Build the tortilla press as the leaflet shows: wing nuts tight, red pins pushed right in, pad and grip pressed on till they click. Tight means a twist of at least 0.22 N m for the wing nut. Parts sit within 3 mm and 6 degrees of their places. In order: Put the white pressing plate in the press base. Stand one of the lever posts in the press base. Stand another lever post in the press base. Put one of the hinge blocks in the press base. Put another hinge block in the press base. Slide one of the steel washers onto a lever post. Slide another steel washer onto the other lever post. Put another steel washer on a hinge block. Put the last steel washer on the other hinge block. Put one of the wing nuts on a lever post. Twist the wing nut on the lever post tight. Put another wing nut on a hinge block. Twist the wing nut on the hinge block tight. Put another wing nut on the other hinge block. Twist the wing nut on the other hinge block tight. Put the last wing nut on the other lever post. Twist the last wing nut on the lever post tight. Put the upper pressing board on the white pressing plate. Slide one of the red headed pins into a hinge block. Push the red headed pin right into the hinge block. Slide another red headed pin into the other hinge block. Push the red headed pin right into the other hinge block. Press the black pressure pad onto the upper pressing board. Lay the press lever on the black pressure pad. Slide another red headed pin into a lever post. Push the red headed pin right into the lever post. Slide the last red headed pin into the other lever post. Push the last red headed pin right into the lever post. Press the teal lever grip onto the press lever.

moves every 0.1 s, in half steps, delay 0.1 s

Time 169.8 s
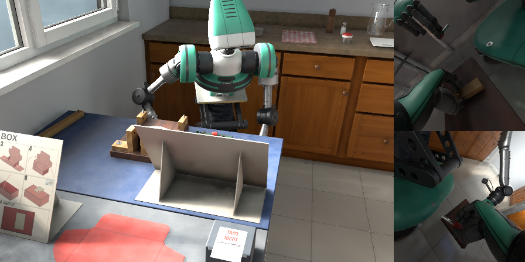C527 R499780679500600500599500514014t515533624i523562625m506562625r490543556l478542551e428690726 L534808659490599497598509480020t515470624i524435625m506435625r490457556l478458551e596711709

hold
hold
L499498502
L499500504
L499502504499498502500
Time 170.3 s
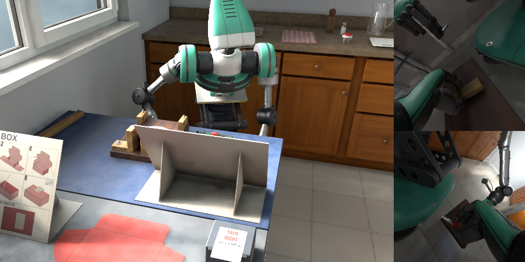C527 R499780679500600500599500514014t515533624i523562625m506562625r490543556l478542551e428690726 L534809660490599497598509480020t515470624i524435625m506435625r490457556l478458551e596711709

L499502504
L499502504497498501500
L497500503
L500498506
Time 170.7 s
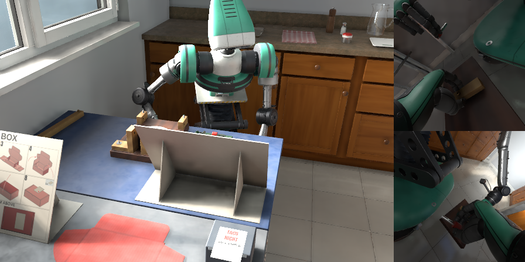C527 R499780679500600500599500514014t515533624i523562625m506562625r490543556l478542551e428690726 L534810660489599495598510481020t515470624i524435625m506435625r490457556l478458551e595712710

L500496506
L502496507
L502494507
L503494510
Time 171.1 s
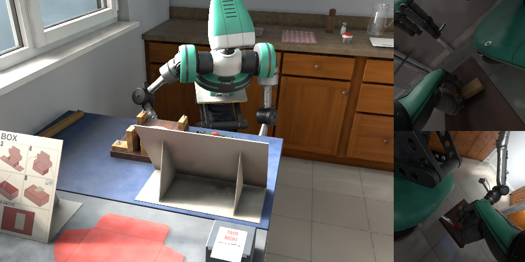C527 R499780679500600500599500514014t515533624i523562625m506562625r490543556l478542551e428690726 L534810662489599495598510481020t515470624i524435625m506435625r490457556l478458551e596712711

L503496510
L499494497
hold
hold
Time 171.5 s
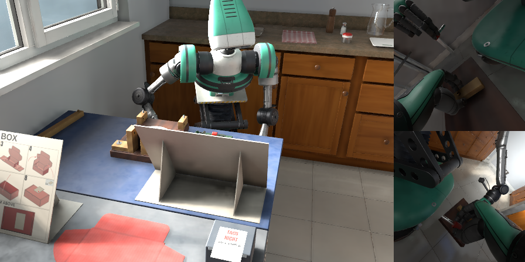C527 R499780679500600500599500514014t515533624i523562625m506562625r490543556l478542551e428690726 L534810662489599495598510482020t516470624i524436625m506435625r490457556l478458551e596712711

hold
hold
hold
R515516512508500501500
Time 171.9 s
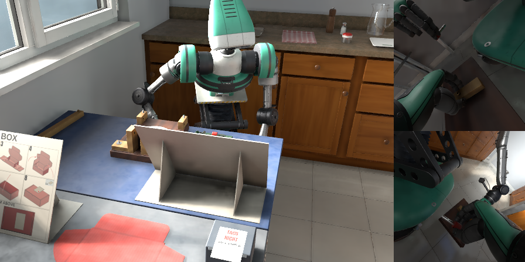C527 R499780679500600500599500514014t515533624i523562625m506562625r490543556l478542551e428690726 L534810662489599495598510481020t516470624i524435625m506435625r490457556l478458551e596712711

R531536521516502501500
R543552530522504503500
R550558534526504505500
R550560539527502503500
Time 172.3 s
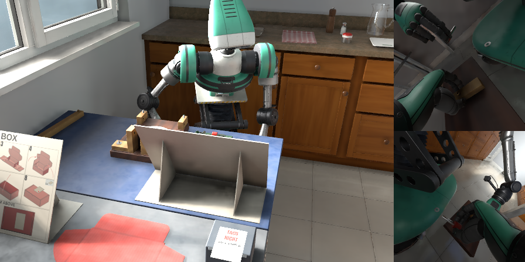C527 R508791685498599516599500512014t515533624i523562625m506562625r490543556l478542551e438699724 L534810662489599495598510481020t516470624i524436625m506435625r490457556l478458551e596712711

R548558540525502502500
R539550547518502502500
R528540552512502502500
R516528556
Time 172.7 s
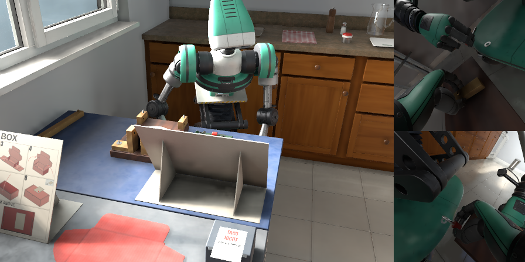C527 R516802696497595530599500510014t515533624i523562625m506562625r490543556l478542551e448706723 L534810662489599495598510481020t516470624i524436625m506435625r490457556l478458551e596712711

R510522556
R507518553
R505516546
R503510533
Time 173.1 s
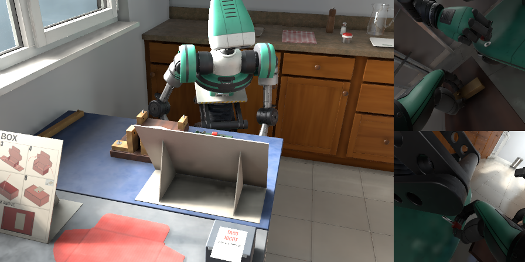C527 R518806707497595531599500510014t515533624i523562625m506562625r490543556l478542551e449706728 L534810662489599495598510481020t516470624i524436625m506435625r490457556l478458551e596712711

R502504518
hold
R499500502
hold
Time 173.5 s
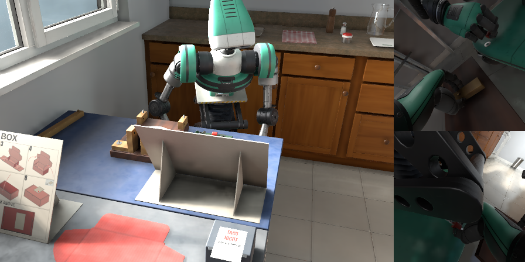C527 R518807709497595530599500510014t515533624i523562625m506562625r490543556l478542551e449706729 L534810662489599495598510481020t516470624i524436625m506435625r490457556l478458551e596712711

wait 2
R500500500
R500504500
R501508498
R501508498
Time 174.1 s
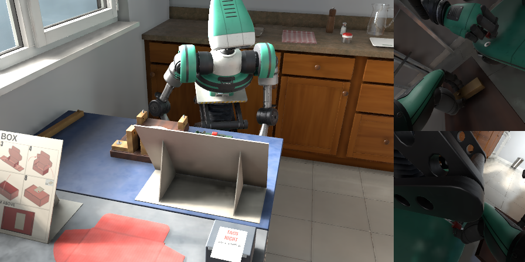C527 R518808709497595530599500510014t515533624i523562625m506562625r490543556l478542551e450707729 L534810662489599495598510481020t516470624i524436625m506435625r490457556l478458551e596712711

R502506501
R501506503 Li496525489m499517492
R500504500
R500502500
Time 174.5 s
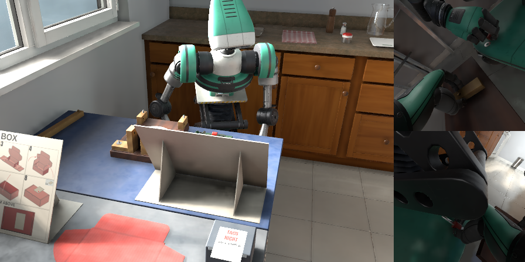C527 R518809709497595531599500510014t515533624i523562625m506562625r490543556l478542551e451707729 L534810662489599495598510482020t517470624i528436625m506435625r490457556l478458551e596712711

hold
R500500500
hold
Li490525489m499515493
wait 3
Li489526488
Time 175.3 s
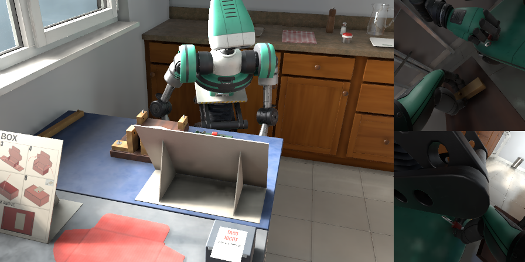C527 R518810709497595530599500510014t515533624i523562625m506562625r490543556l478542551e451707729 L534810662489599495598510482020t517471624i531437625m506436625r490457556l478458551e596712711

hold
hold
Lt506461481i496524489
L498494499
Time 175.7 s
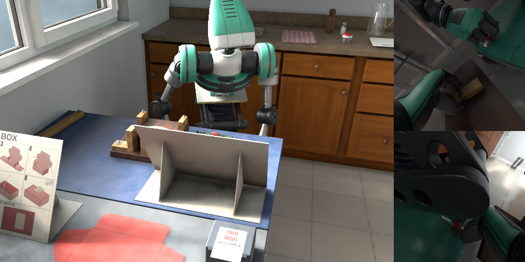C527 R518810709497595530599500510014t515533624i523562625m506562625r490543556l478542551e451707729 L534810662489599495598510482020t516471624i520436625m506436625r490457556l478458551e596712711

Li500523490
Li504522491
Rt501516495i499491497 Lt501462481m501513494
Lt499462482i500524490m500512494
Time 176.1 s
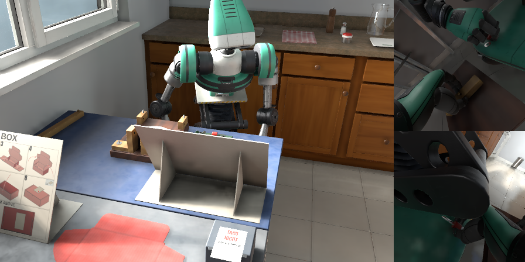C527 R518810709497595530599500510014t515533624i523562625m506562625r490543556l478542551e451707729 L534810662489599495598510481020t520471624i523436625m507437625r490457556l478458551e596712711

hold
hold
hold
Lt501463482
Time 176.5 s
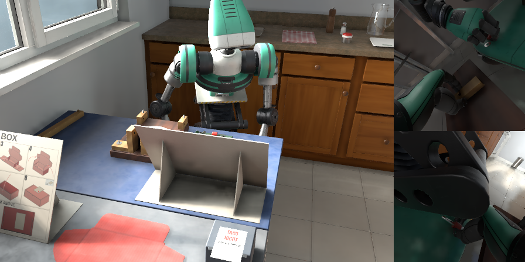C527 R518810709497595530599500510014t515533624i523562625m506562625r490543556l478542551e451707729 L534810662489599495598510481020t517470624i519435625m506436625r490457556l478458551e596712711

L501494496t501464483i502523491
L507492486t500465484m500513494
L515488476t499466485i500522491
L521472476
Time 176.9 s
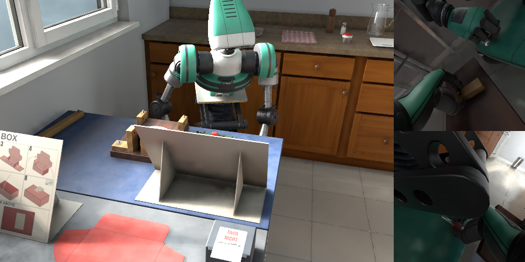C527 R518810709497595530599500510014t515533624i523562625m506562625r490543556l478542551e451707729 L536809659489599495598510481020t514470624i524436625m508434625r490457556l478458551e596711710

L525456483t503467486m498514494
L528444493
L532442500t506468486i498520492
L540452512499498502500
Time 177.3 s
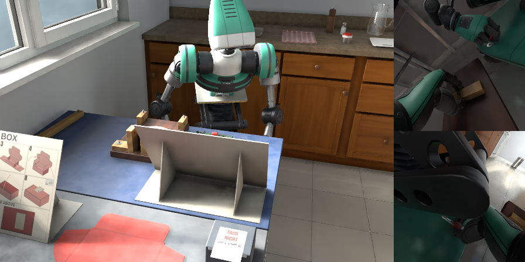C527 R518810709497595530599500510014t515533624i523562625m506562625r490543556l478542551e451707729 L542799657489599495598510481020t512470624i523437625m508434625r490457556l478458551e606712714

L551466524499494502500
L560484535499492502500
L560494540499492504500
L560498542501492504500t506468487i497519492
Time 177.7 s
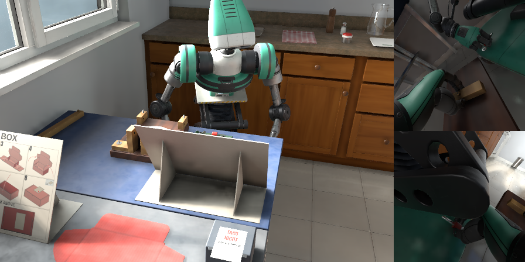C527 R518810709497595530599500510014t515533624i523562625m506562625r490543556l478542551e451707729 L554796664488599493598511486020t512470624i524437625m508434625r490457556l478458551e618711724

L560498542501492504500
L554498544499494502500
L549500549499494502500t507468486
L537500553499496502500
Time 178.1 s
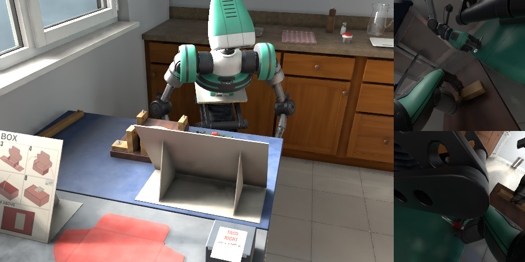C527 R518810709497595530599500510014t515533624i523562625m506562625r490543556l478542551e451707729 L566796673487599492599513492020t513471624i523437625m508434625r490457556l478458551e626708735

L530498555499496502500
L519498555
L513500553
L507500553
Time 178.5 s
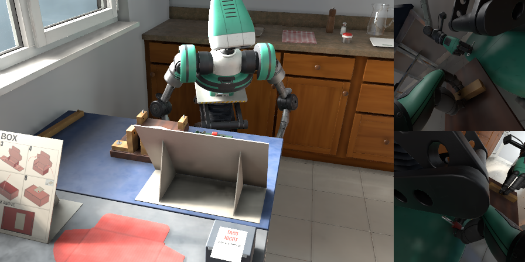C527 R518810709497595530599500510014t515533624i523562625m506562625r490543556l478542551e451707729 L570797685486599492599513494020t515471624i523437625m508435625r490457556l478458551e631704744

L505498553
L503498552
L501498551
L502498549
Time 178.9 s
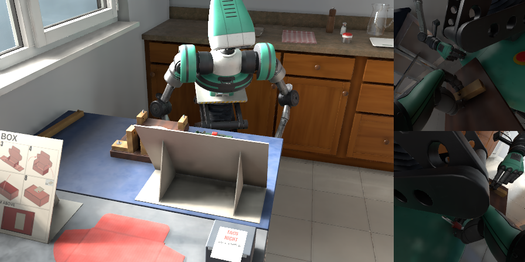C527 R518810709497595530599500510014t515533624i523562625m506562625r490543556l478542551e451707729 L571798696486599492599513494020t515471624i523437625m508435625r490457556l478458551e633701751

L502498543
L500498530
L500496517
hold
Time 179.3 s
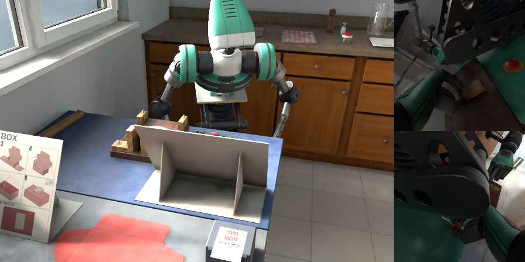C527 R518810709497595530599500510014t515533624i523562625m506562625r490543556l478542551e451707729 L571798703486599492599513494020t515471624i523437625m508435625r490457556l478458551e634699755

Lt506467486m498514494
hold
hold
L500498500
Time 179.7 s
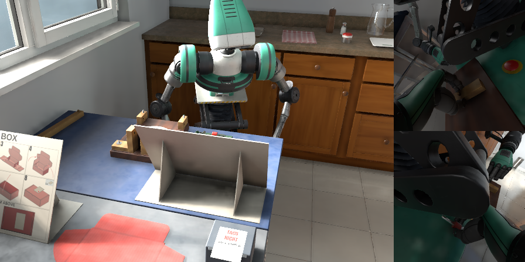C527 R518810709497595530599500510014t515533624i523562625m506562625r490543556l478542551e451707729 L571798703486599492599513494020t516471624i523436625m507435625r490457556l478458551e634698755

L500502500
L500506500
L500506500
L500506500
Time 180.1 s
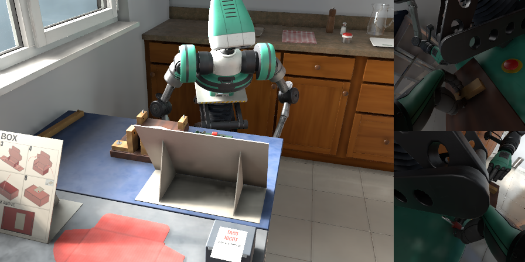C527 R518810709497595530599500510014t515533624i523562625m506562625r490543556l478542551e451707729 L571800703486599492599513494020t516471624i523436625m507435625r490457556l478458551e633699754

L500504500
L502504501
L502502501
L500502500
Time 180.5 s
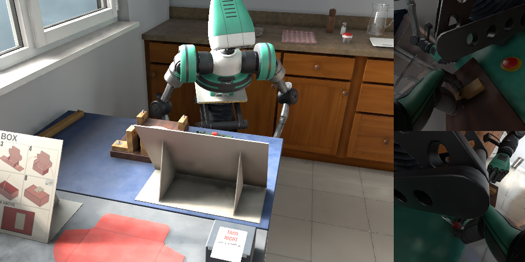C527 R518810709497595530599500510014t515533624i523562625m506562625r490543556l478542551e451707729 L571802703486599492599513494020t516471624i523437625m507435625r490457556l478458551e632700754

L500502500
hold
L499500502
L499502502
L500494500
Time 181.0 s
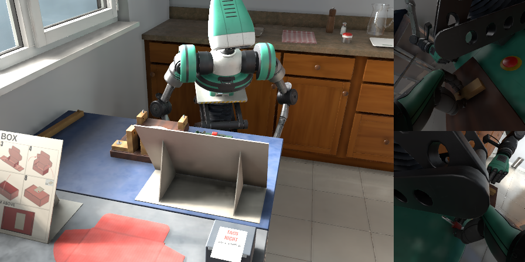C527 R518810709497595530599500510014t515533624i523562625m506562625r490543556l478542551e451707729 L571803703486599492599513494020t516471624i523437625m507436625r490457556l478458551e632701754

hold
hold
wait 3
L500498500
L500504500t502474490i498514495m499509496
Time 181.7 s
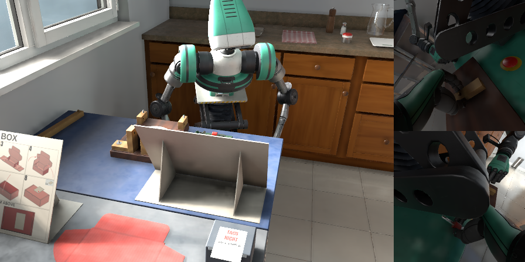C527 R518810709497595530599500510014t515533624i523562625m506562625r490543556l478542551e451707729 L571802703486599492599513494020t516471624i523437625m507436625r490457556l478458551e632701754

Lt501491498i500505499m500503499
Lt500501500i500499500m500499500
Lt500501500i500499500m500499500
Lt500501500i500498500m500498500
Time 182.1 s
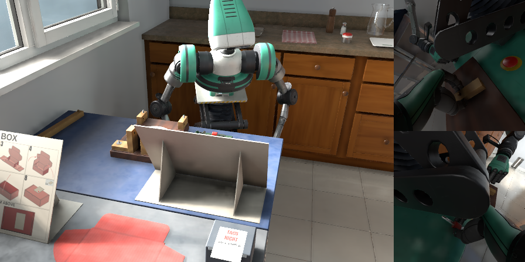C527 R518810709497595530599500510014t515533624i523562625m506562625r490543556l478542551e451707729 L571803703486599492599513494024t516474624i523435625m507434625r490457556l478458551e632701754

Lt500501500i500498500m500498500
Lt500506500i500494500m500494500r500501501l500501501
Lt500506500i500494500r500500503l500500503
Lt499504500r500502505l500501504
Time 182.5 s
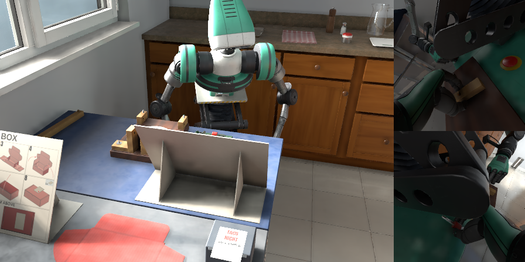C527 R518810709497595530599500510014t515533624i523562625m506562625r490543556l478542551e451707729 L571803703486599492599513494034t516478624i523429625m507429625r490458558l478459552e631701754

Lt499501500r500501503l501502506
L500500500501500498500r501503504l501502503
L500502500505502493500t500499500r500502504l501500502
L498502499506504487500r500501503l501500502
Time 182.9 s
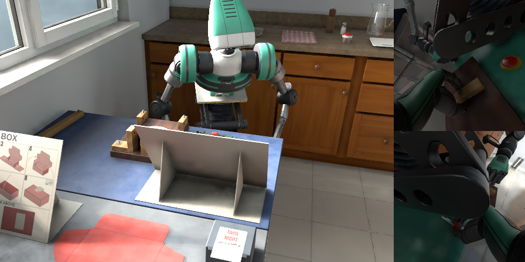C527 R518810709497595530599500510014t515533624i523562625m506562625r490543556l478542551e451707729 L571803703488599493599511494037t515479624i523428625m507428625r490461563l478460557e632701753

L498502499510504484500r500500502
L500504500510504484500
L500502500506502489500r500499501
hold
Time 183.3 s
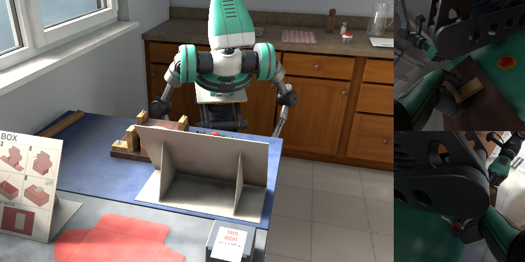C527 R518810709497595530599500510014t515533624i523562625m506562625r490543556l478542551e451707729 L572804703498600499600502491036t515479624i523428625m507428625r490460565l479461559e631702750

hold
Lt500497500i500502500m499502501
Lt500495500i500504500m499504501
Lt500495500i500504500m500505500
Lt500495500i500504500m500506500
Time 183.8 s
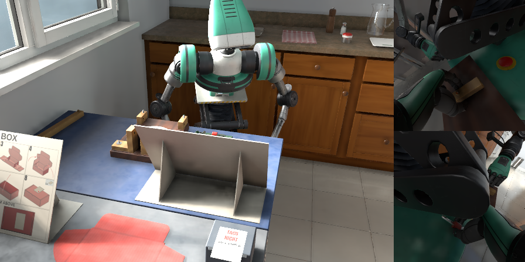C527 R518810709497595530599500510014t515533624i523562625m506562625r490543556l478542551e451707729 L572804703498600500600502491030t515475624i523431625m506431626r490460566l479460559e631702750

Lt500496500i500504500m500506500
Lt500496500i500504500m500501500
Lt500495498i500502499m500504498
Lt501482494i499508498m500510496r500500498l500500498
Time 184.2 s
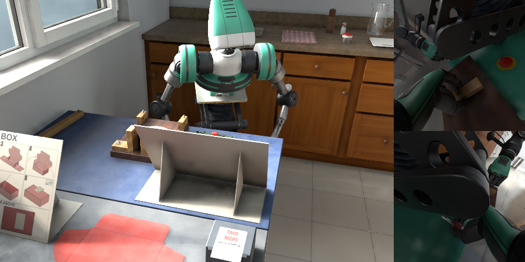C527 R518810709497595530599500510014t515533624i523562625m506562625r490543556l478542551e451707729 L571804703498600500600502491023t515471624i523434625m506434626r490460566l479460559e631702750

Lt503470488i498514495m499516493r500500497
Lt504467486i498517494m499518492r500500497l501500497
Lr500500497
Lr500500497l501500498
Lr500500497l500500498
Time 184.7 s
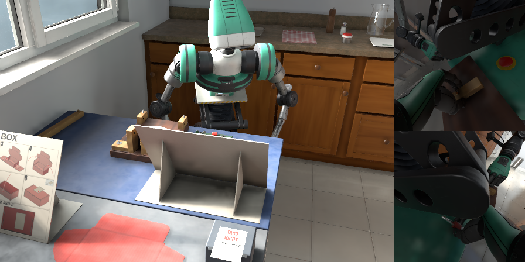C527 R518810709497595530599500510014t515533624i523562625m506562625r490543556l478542551e451707729 L571804703498600500600502491020t515470624i523435625m507435625r490460561l479460556e631702750

Lr500500497l500500498
hold
Rt503516495 Lr500499498l500499498
hold
hold
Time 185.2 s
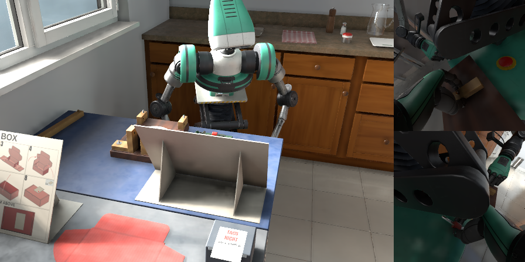C527 R518810709497595530599500510014t515533624i523562625m506562625r490543556l478542551e451707729 L571804703498600500600502491020t515470624i524435625m507435625r490460558l479460553e631702750

Re506502508 Lr499499499l500499499
Re516504522
Re525506532
Re531508534 Lr500499499
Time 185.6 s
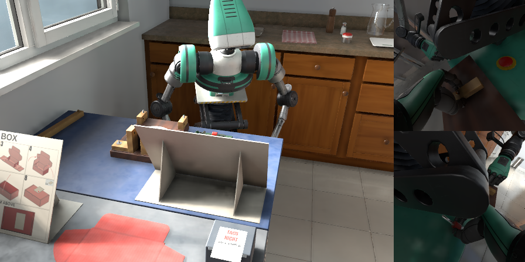C527 R518810709497595530599500510014t516533624i523562625m506562625r490543556l478542551e454708733 L572804703498600500600502491020t515470624i524435625m507435625r490459557l478458552e631702750

Re529506531
R501500498
R501498496
R500500494e508502503
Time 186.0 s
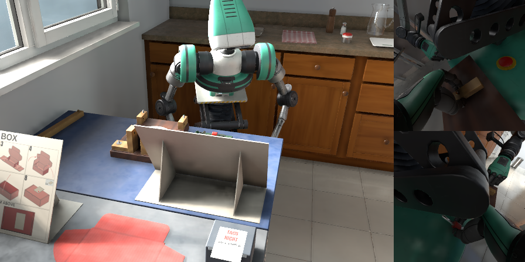C527 R518810708497595530599500510014t516533624i523562625m506562625r490543556l478542551e458709737 L572804703498600500600502491020t515470624i524435625m507435625r490458556l478458551e631702750

R501500492t501516495e513504505
R501500492
R501500490
R500500487
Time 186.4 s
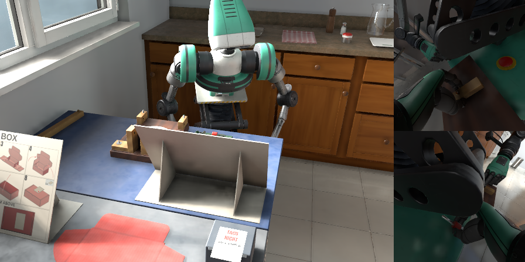C527 R518810707497595530599500510014t515533624i523562625m506562625r490543556l478542551e459710737 L571804703498600500600502491020t515470624i524435625m507435625r490458556l478458551e631702750

R502498488
R502498488
R502498488
R499500489498500499500
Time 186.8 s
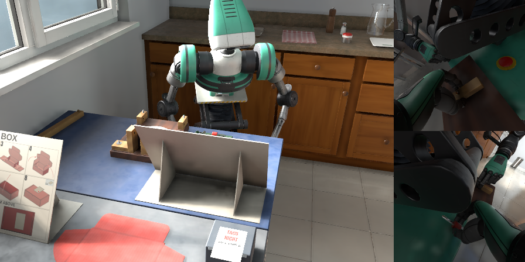C527 R519810704497595530599500510014t515533624i523562625m506562625r490543556l478542551e460710735 L571804703498600500600502491020t515470624i524435625m507435625r490458556l478458551e631702750

R499500489496500499500
R501500490
R502500488497500501500
R501500490497500501500
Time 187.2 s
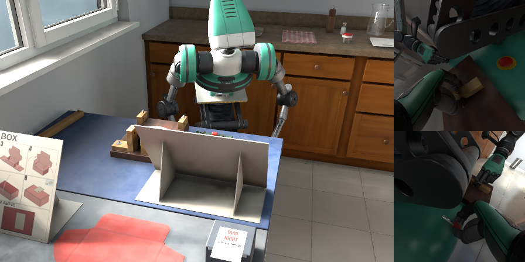C527 R519810702498596529599500510014t515533624i523562625m506562625r490543556l478542551e460710734 L571804703498600500600502491020t515470624i524435625m507435625r490458556l478458551e631702750

R501500490
R500500494498500499500
hold
hold
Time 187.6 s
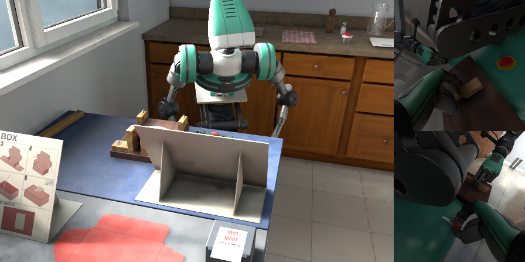C527 R519810700497596527599500510014t515533624i523562625m506562625r490543556l478542551e460711734 L571804703498600500600502491020t515470624i524435625m507435625r490458556l478458551e631702750

hold
hold
L498484499
L499468496
L495466477499502502500
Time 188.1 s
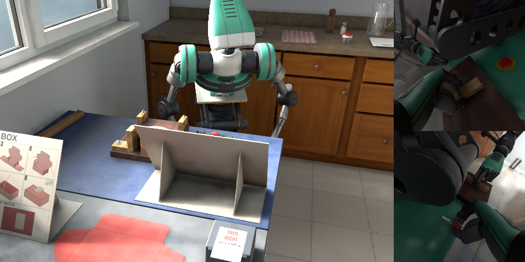C527 R519810700497596527599500510014t515533624i523562625m506562625r490543556l478542551e460711734 L571801703499600500600501491020t515469624i524435625m507434625r490458556l478458551e632701751

L494468458
L490478437499504502500
L489488427499504502500
L488494424501504503500
